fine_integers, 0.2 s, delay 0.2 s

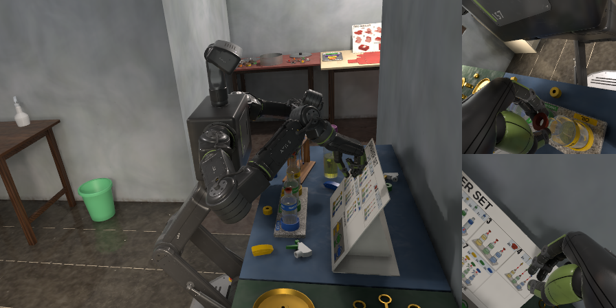R 449 -290 1112, 10 3 -99, 97 21 11, 4, tips 15 37 125, 24 56 125, 6 56 125, -10 40 66, -21 40 60. L 267 92 997, 1 1 -100, 66 75 1, 12, tips 15 -34 124, 24 -62 125, 7 -60 125, -10 -43 56, -22 -42 51. Base. Camera 358 -1289 1642, -22 89 -41, 98 19 -11
44877,-28954,111226,19298,23941,1319,374,1527,3744,12480,2423,5650,12516,620,5587,12509,-970,4025,6584,-2127,3952,5972,26662,9234,99701,11122,29315,123,1225,1525,-3395,12368,2433,-6200,12503,651,-6041,12460,-1017,-4287,5599,-2185,-4170,5089,0,0,0

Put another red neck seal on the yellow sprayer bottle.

44884,-28951,111225,19294,23936,1309,389,1516,3765,12475,2420,5630,12509,649,5549,12567,-972,4026,6536,-2107,3953,5975,26693,9179,99519,11108,29292,-84,0,1591,-4158,12145,2325,-5642,12332,645,-5838,12392,-1056,-4243,5556,-2131,-4117,5166,0,-1,-2
